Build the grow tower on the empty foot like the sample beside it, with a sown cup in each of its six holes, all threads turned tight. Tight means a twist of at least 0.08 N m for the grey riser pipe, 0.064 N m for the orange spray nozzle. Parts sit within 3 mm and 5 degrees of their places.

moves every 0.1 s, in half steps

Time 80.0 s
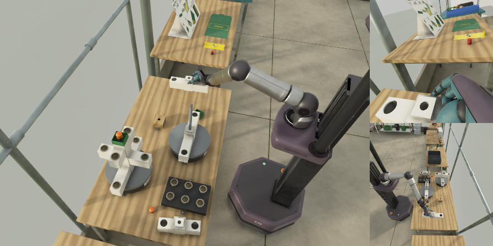C551 R518799581428567520527500596035t514513624i514580626m506545563r490543556l478541551e570702491

B479513500
hold
hold
hold
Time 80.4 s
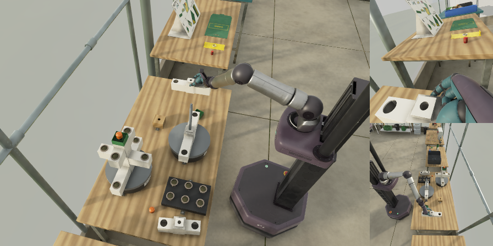C551 R519800579429567520527500596035t514513624i514580626m506545563r490543556l478541551e573703485

hold
hold
hold
hold
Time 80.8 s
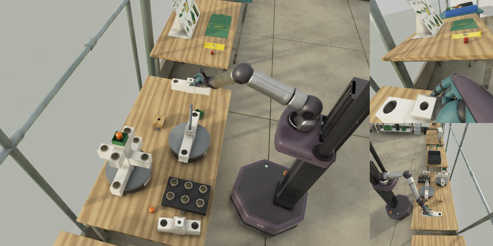C551 R520799579429567520527500596035t514513624i514580626m506545563r490543556l478541551e573702486

hold
R499474491500496500500
R495446482500492500500
R488408474500488500500
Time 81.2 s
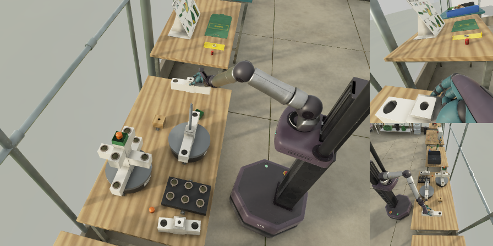C551 R519795577428567518525500597035t514513624i514580626m506545563r490543556l478541551e574700485

R484382472500484500500
R481364472500480500500
R480356470500478500500
R478354467500478500500
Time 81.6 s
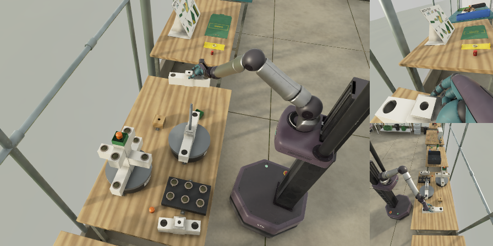C551 R516776573427567511515500599035t514513624i514580626m506545563r490543556l478541551e582683486

R479354466500480500500
R481354460500480500500
R481356457501482502500
R482356452501482502500
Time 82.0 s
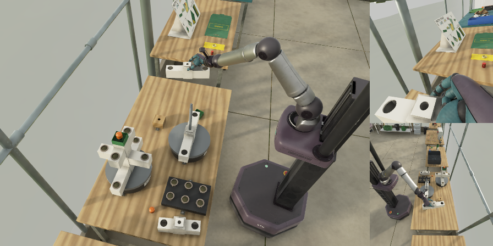C551 R512754567426567504505500600035t514513624i514580626m506545563r490543556l478541551e594667484

R483360446500484500500
R485362438500484500500
R486366432498486501500
R488370424498488501500
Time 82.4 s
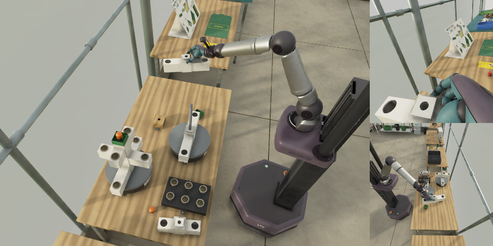C551 R510733557426567498497500600035t514513624i514580626m506545563r490543556l478541551e605656479

R489374416
R493382406500494500500
R495390395e541460410
R498402386500500500500e540466401
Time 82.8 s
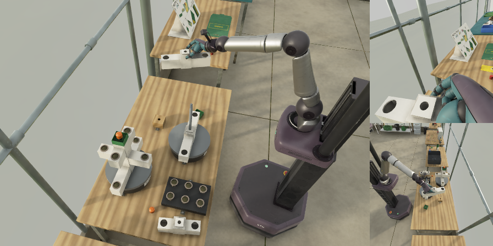C551 R508715542426567496494500600035t514513624i514580626m506545563r490543556l478541551e612649467

R501414379500502500500e538472395
R505430371500506500500e538480391
R508444367500510500500e537486389
R513462364500514500500e537494389
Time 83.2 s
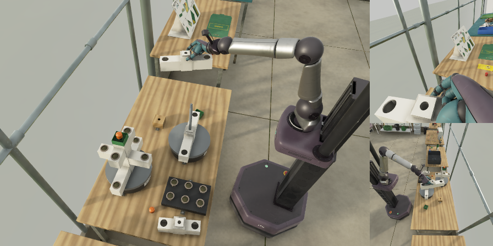C551 R509705523426567498497500600035t514513624i514580626m506545563r490543556l478541551e618645450

R514476363501516502500
R518494361501518502500
R520508357501520502500
R522526356500522500500
